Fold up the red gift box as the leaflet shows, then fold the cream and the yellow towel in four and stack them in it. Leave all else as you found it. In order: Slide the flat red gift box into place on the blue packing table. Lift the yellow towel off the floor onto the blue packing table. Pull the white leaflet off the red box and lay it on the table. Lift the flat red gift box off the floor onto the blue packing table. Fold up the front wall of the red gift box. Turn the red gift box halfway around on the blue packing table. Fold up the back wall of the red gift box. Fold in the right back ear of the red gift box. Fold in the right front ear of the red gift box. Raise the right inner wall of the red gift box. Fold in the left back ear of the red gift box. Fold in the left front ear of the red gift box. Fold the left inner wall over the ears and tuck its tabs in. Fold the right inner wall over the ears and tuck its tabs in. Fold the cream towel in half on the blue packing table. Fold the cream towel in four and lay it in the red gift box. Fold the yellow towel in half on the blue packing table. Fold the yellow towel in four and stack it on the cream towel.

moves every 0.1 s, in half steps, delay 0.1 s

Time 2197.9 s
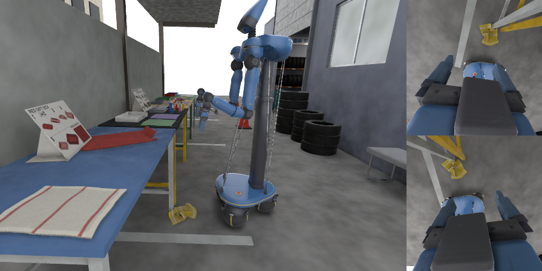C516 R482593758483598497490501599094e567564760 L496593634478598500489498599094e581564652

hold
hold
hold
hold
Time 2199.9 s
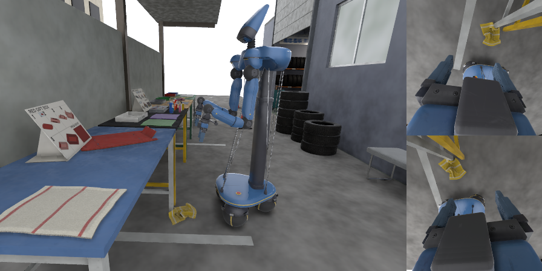C516 R482615758483598498490501599094e567585760 L496616634478598500489498599094e582585652

R503538501e500540500 L501536502e500540500
R502540499e500540500 L500540500e500540500
R500538500e500540500 L500540500e500540500
R500536500e498540501 L502538499e500540500
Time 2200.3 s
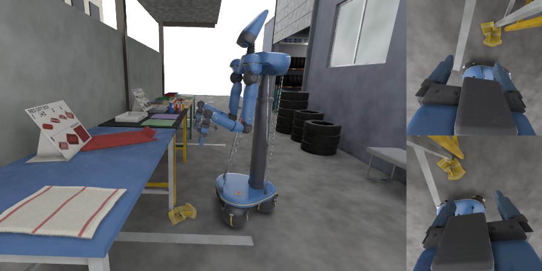C516 R483623758483598498490501599094e568594760 L496624634478598500489498599094e582594652

R500540500e500540500 L500538500e500540500
R500540500e500540500 L500538500e500540500
R500538500e500540500 L500538500e500540500
R500536500e500540500 L500538500e500540500
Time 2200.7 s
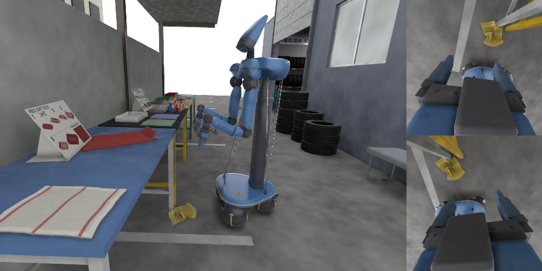C516 R483632758483598498490501599094e567602760 L496633634478598500489498599094e582602652

R500540500e500540500 L500540500e500540500
R500542500e500540500 L500540500e500540500
R500540500e500540500 L500538500e500540500
R500540500e500540500 L500540500e500540500
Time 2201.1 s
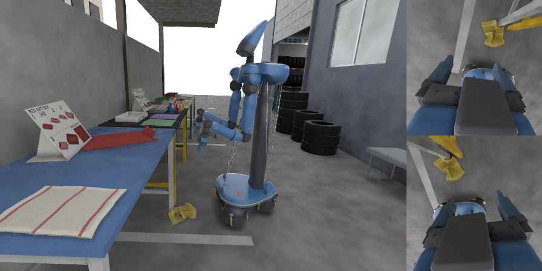C516 R482641758483598498490501599094e567611760 L496642634478598500489498599094e582611652

R500538500e500540500 L500540500e500540500
R500540500e500540500 L500540500e500540500
R500538500e500540500 L500538500e500540500
R500538500e500540500 L500538500e500540500
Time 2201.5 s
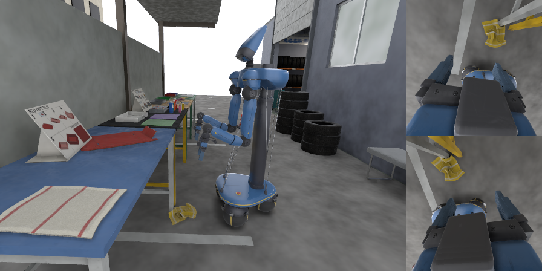C516 R482650758483598498490501599094e567620760 L496651634478598500489498599094e582620652

R500538500e500540500 L500538500e500540500
R500538500e500540500 L500538500e500540500
R500540500e500540500 L500540500e500540500
R500540500e500540500 L500540500e500540500
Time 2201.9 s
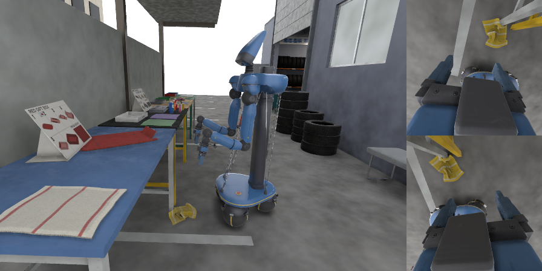C516 R482659758483598498490501599094e567629760 L496660634478598500489498599094e582629652

R500540500e500540500 L502540499e500540500
R500538500e500540500 L502538499e500540500
R500538500e500540500 L501538502e500540500
R500538500e500540500 L500538500e500540500
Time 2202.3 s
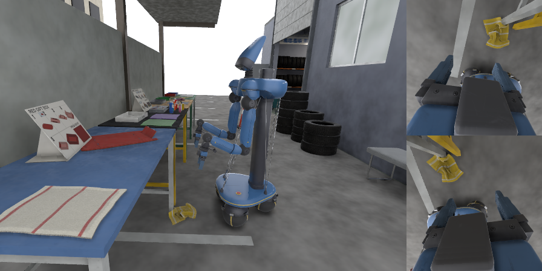C516 R482668758483598498490501599094e567638760 L496669634478598500489498599094e582638652

R500536500e500540500 L500536500e497540499
R500528500e497540499 L500528500e494540499
R500520500e497532499 L500520500e497532499
R500512500e498518501 L500512500e497518499
